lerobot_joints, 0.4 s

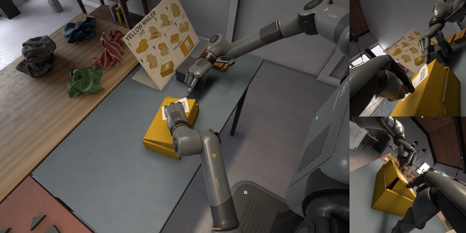R joints 42 65 -76 75 -10 53 60, 546 -189 93, 9 49 -87, 14 85 50, 65, tips 17 -9 123, 29 101 125, 6 44 75, -13 40 67. L joints 4 20 -41 116 6 -41 12, 522 -26 128, 37 -29 -88, -68 57 -47, 0, tips 11 -49 120, 23 -38 117, 6 -44 68, -13 -41 60. Torso joints 731. Base. Camera 230 311 794, 37 -41 -83, -83 -55 -10
{"right_j1.pos": 41.8, "right_j2.pos": 65.1, "right_j3.pos": -76.1, "right_j4.pos": 74.8, "right_j5.pos": -10.4, "right_j6.pos": 53.5, "right_j7.pos": 59.9, "right_grip.pos": 68, "right_thumb_x.pos": 16.7, "right_thumb_y.pos": -9.0, "right_thumb_z.pos": 122.9, "right_index_x.pos": 28.6, "right_index_y.pos": 101.4, "right_index_z.pos": 125.1, "right_middle_x.pos": 5.6, "right_middle_y.pos": 43.9, "right_middle_z.pos": 74.9, "right_ring_x.pos": -13.1, "right_ring_y.pos": 40.4, "right_ring_z.pos": 66.9, "left_j1.pos": 4.4, "left_j2.pos": 20.2, "left_j3.pos": -40.9, "left_j4.pos": 116.0, "left_j5.pos": 6.5, "left_j6.pos": -40.8, "left_j7.pos": 12.4, "left_grip.pos": 0, "left_thumb_x.pos": 10.7, "left_thumb_y.pos": -48.8, "left_thumb_z.pos": 119.5, "left_index_x.pos": 22.8, "left_index_y.pos": -37.5, "left_index_z.pos": 117.2, "left_middle_x.pos": 5.6, "left_middle_y.pos": -44.4, "left_middle_z.pos": 67.9, "left_ring_x.pos": -13.3, "left_ring_y.pos": -41.2, "left_ring_z.pos": 60.4, "t1.pos": 730.5, "forward.pos": 0.0, "left.pos": 0.0, "turn_left.pos": 0.0}

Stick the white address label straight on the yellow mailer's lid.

{"right_j1.pos": 41.9, "right_j2.pos": 65.2, "right_j3.pos": -76.1, "right_j4.pos": 75.1, "right_j5.pos": -10.4, "right_j6.pos": 53.3, "right_j7.pos": 60.2, "right_grip.pos": 69, "right_thumb_x.pos": 16.7, "right_thumb_y.pos": -9.2, "right_thumb_z.pos": 122.9, "right_index_x.pos": 28.4, "right_index_y.pos": 103.7, "right_index_z.pos": 124.4, "right_middle_x.pos": 5.6, "right_middle_y.pos": 43.6, "right_middle_z.pos": 74.5, "right_ring_x.pos": -13.1, "right_ring_y.pos": 40.4, "right_ring_z.pos": 67.0, "left_j1.pos": 4.4, "left_j2.pos": 20.2, "left_j3.pos": -40.9, "left_j4.pos": 116.0, "left_j5.pos": 6.5, "left_j6.pos": -40.8, "left_j7.pos": 12.4, "left_grip.pos": 0, "left_thumb_x.pos": 12.5, "left_thumb_y.pos": -42.2, "left_thumb_z.pos": 122.8, "left_index_x.pos": 23.4, "left_index_y.pos": -45.0, "left_index_z.pos": 119.9, "left_middle_x.pos": 5.6, "left_middle_y.pos": -45.1, "left_middle_z.pos": 64.0, "left_ring_x.pos": -13.4, "left_ring_y.pos": -42.7, "left_ring_z.pos": 57.2, "t1.pos": 730.5, "forward.pos": 0.0, "left.pos": 0.0, "turn_left.pos": 0.0}
